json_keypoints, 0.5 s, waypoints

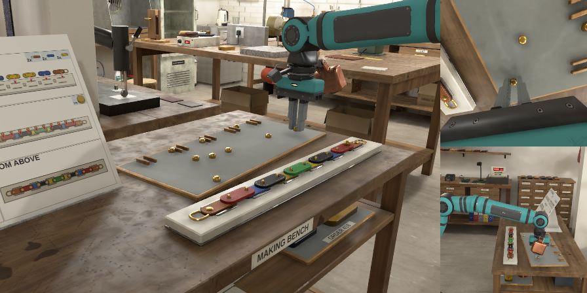R 765 -355 35, 0 0 -100, 95 -32 0, 14. Camera 512 704 333, 38 -87 -32, -91 -41 2
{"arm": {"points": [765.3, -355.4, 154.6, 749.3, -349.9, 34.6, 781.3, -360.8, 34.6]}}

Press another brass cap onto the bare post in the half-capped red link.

{"arm": {"points": [703.0, -288.7, 184.3, 693.6, -285.5, 64.3, 712.5, -292.0, 64.4]}}
